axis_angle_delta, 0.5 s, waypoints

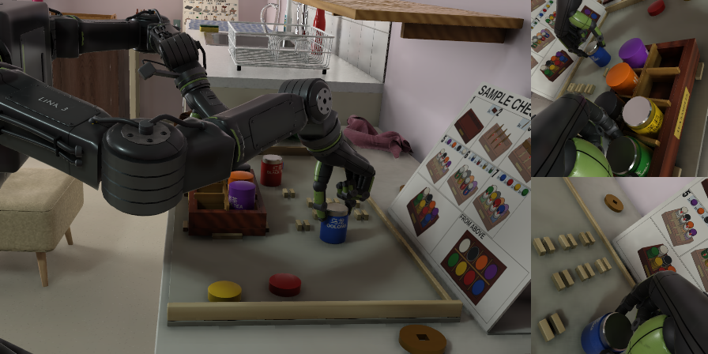R 602 -130 841, -1 -1 -100, 87 49 -1, 25, tips 15 18 124, 16 73 125, 6 44 72, -10 40 63, -21 39 57. L 397 74 858, -1 -2 -100, -72 70 0, 25, tips 15 -18 124, 15 -73 125, 7 -45 63, -10 -42 56, -22 -42 51. Base. Camera 347 -1031 1208, 14 94 -32, 99 -12 6

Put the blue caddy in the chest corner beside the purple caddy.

right position: -1.9 0.4 5.9; rotation: -0.01 -0.02 1.00 1.0; gripper: 1.0; thumb: 0.1 1.2 -0.2; index: 0.1 -1.1 -0.2; middle: 0.0 0.0 -0.5; ring: 0.0 0.0 -0.4; little: 0.0 0.1 -0.3
left position: 0.1 0.0 0.3; gripper: 3.3; thumb: 0.0 0.6 0.0; index: 0.0 -0.6 0.0; middle: 0.0 0.0 0.0; ring: 0.0 0.0 0.0; little: 0.1 0.1 0.1
base: 0.0 0.0 0.0
